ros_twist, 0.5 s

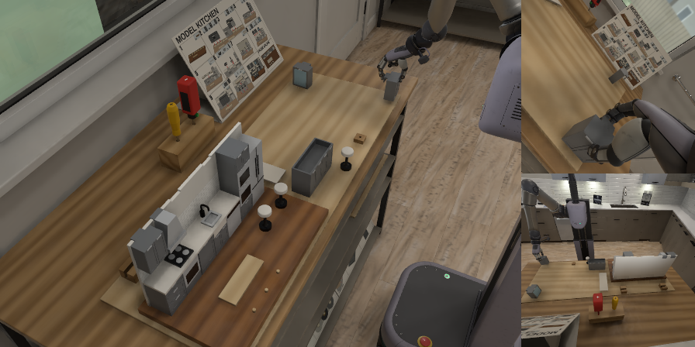R 422 -284 90, 0 1 -100, 100 5 0, 40, tips 13 13 104, 20 65 105, 6 65 105, -8 36 47. Base. Camera 102 1096 993, 37 -62 -69, -88 -48 -4

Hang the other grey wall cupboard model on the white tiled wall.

twist: {linear: {x: 0.081, y: 0.120, z: 0.149}, angular: {x: 0.00, y: 0.00, z: -0.02}}
gripper: {position: 0.025}
thumb: {thumb_x: 0.000, thumb_y: 0.000, thumb_z: 0.000}
index: {index_x: 0.000, index_y: 0.000, index_z: 0.000}
middle: {middle_x: 0.000, middle_y: 0.000, middle_z: 0.000}
ring: {ring_x: 0.000, ring_y: 0.000, ring_z: 0.000}
cmd_vel: {linear: {x: 0.000, y: 0.000}, angular: {z: 0.000}}
